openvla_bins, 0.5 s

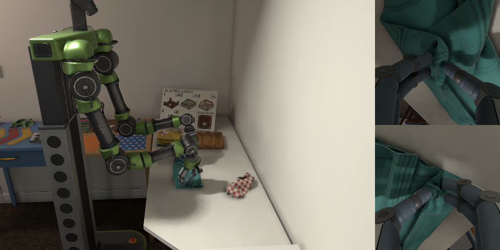R -12 293 1612, -31 88 35, -73 1 -68, 14, tips 0 -16 145, 12 15 147, -12 15 146. L -15 198 1805, -31 88 35, 81 44 -38, 15, tips 0 17 145, 12 -15 147, -12 -15 146. Base. Camera 914, 0 -92 -38

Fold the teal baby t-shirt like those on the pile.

135 126 131 130 140 98 51 128 127 127 128 130 128 128 130 128 136 129 126 129 141 97 59 128 130 128 128 125 128 128 125 128 128 128 128
